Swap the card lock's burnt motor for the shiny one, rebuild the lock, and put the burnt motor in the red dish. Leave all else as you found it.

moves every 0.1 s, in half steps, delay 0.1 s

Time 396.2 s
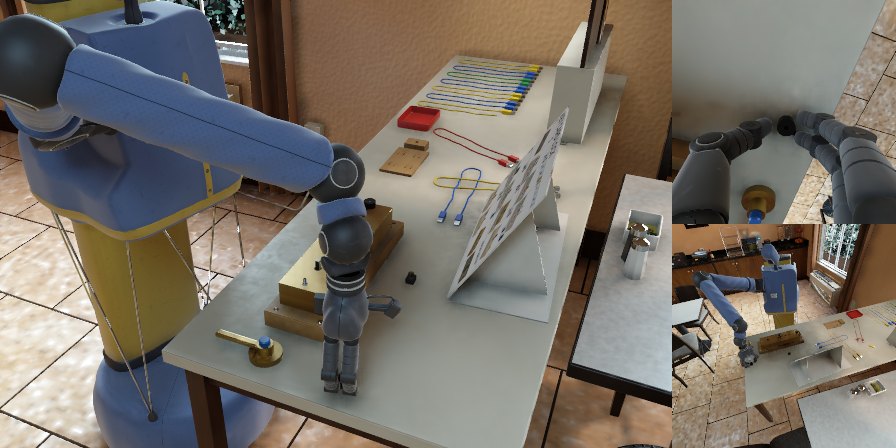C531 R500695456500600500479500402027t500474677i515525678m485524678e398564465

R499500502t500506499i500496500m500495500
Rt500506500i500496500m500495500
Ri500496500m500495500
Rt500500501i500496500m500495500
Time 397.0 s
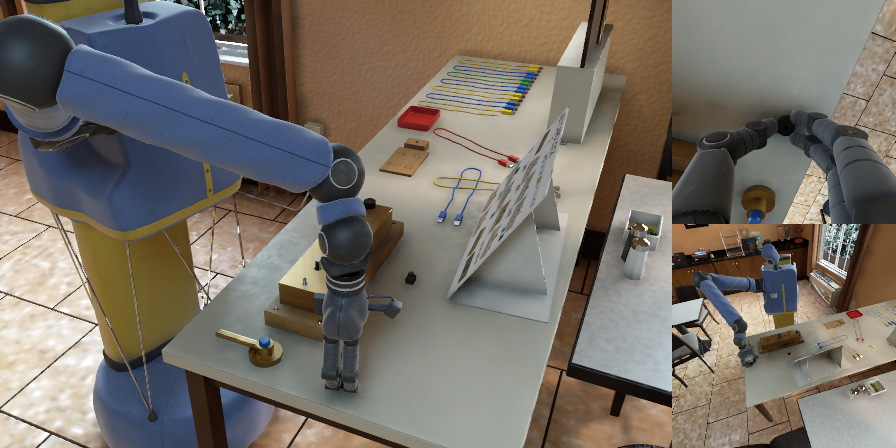C531 R500695456500600500479500402015t500481677i515518678m485518678e398564465

Ri500490496m500489496
Rm500489496
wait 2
R499480502500498500500m500489496e498510493
R501460502500496500500e490510491
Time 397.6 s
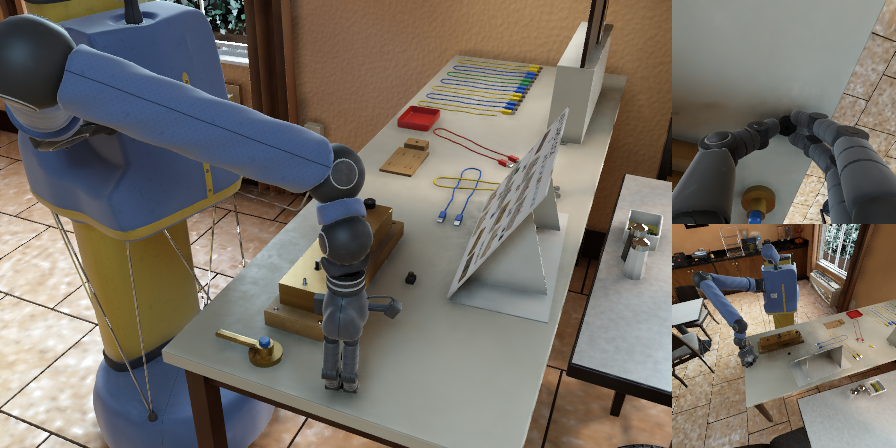C531 R500696456500600500479500402012t500483676i515518678m485517678e398564465

R499438502500492500500e489490501
R499422504500484500500e492468514
R498406508500478500500
R493404515499476502500
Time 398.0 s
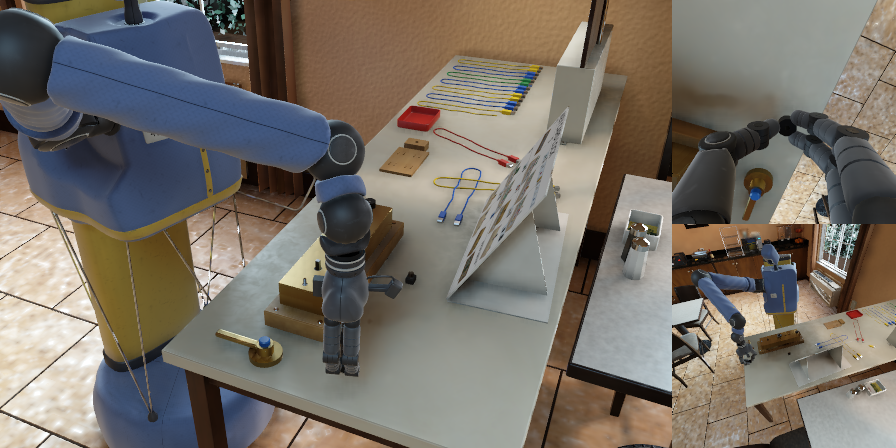C531 R500684456500600500486500401012t500483676i515518678m485517678e395561466

R483418537499474502500
R468442563499472502500
R457468581500474500500
R450488587502476501500
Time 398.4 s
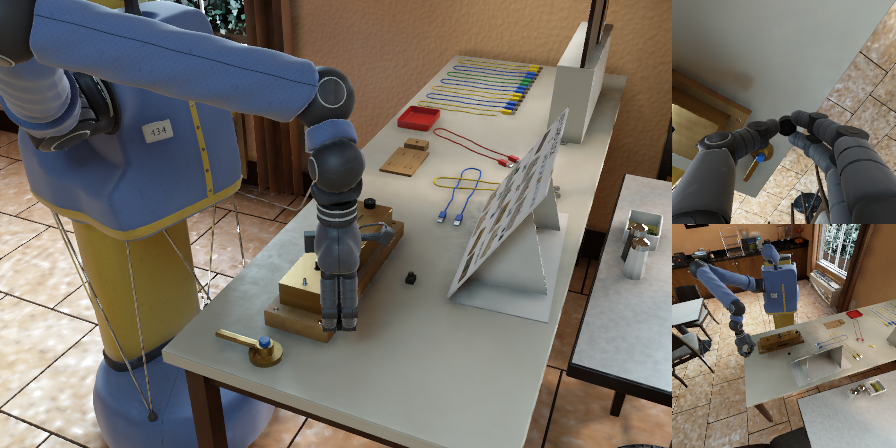C531 R496667463500600499505499400012t500483676i515518678m485517678e389550471

R450498589501476502500
R451500592501476502500e472484504
R452498590502478501500e472484504
R457498581502480501500
